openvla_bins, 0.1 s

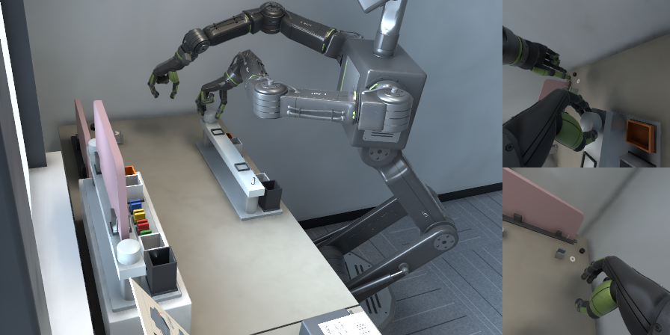R -300 -253 1690, -10 84 53, -99 -11 -1, 38, tips 15 20 124, 24 74 125, 7 74 125, -10 41 66, -22 39 59. L -139 -185 1666, -20 94 27, 92 28 -27, 32, tips 16 -22 124, 24 -69 125, 6 -70 125, -10 -43 56, -22 -41 51. Base. Camera 879, 10 -84 -53

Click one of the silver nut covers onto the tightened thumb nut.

128 128 128 128 128 128 102 128 128 128 128 128 128 128 128 128 128 128 128 128 128 128 128 131 130 128 128 128 46 128 128 128 128 128 128 128 128 128 128 128 128 128 128 128 128 128 128
